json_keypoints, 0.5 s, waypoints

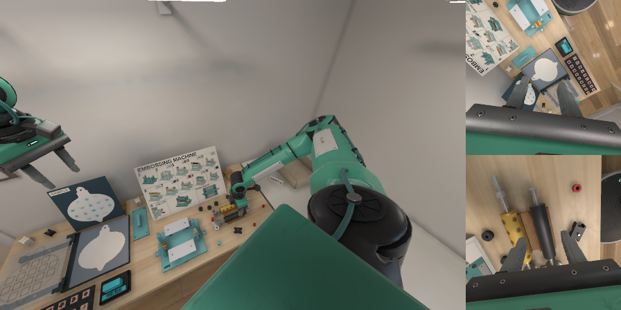R 424 -388 86, -1 0 -100, -93 36 1, 57. L 605 59 534, 0 0 -100, -44 90 0, 47. Base. Camera 117 -60 841, 54 -52 -66, -69 -73 0
{"right": {"points": [424.6, -388.3, 205.7, 459.7, -402.0, 85.5, 387.8, -374.7, 86.0]}, "left": {"points": [605.2, 59.5, 654.1, 590.3, 89.6, 534.1, 619.8, 29.2, 534.1]}, "base": [0.0, 0.0, 0.000]}

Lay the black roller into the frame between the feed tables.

{"right": {"points": [424.2, -388.0, 192.5, 460.6, -399.9, 72.5, 387.2, -376.9, 72.6]}, "left": {"points": [605.1, 60.6, 653.8, 590.2, 90.6, 533.8, 619.7, 30.3, 533.8]}, "base": [-0.1, 0.3, 0.000]}
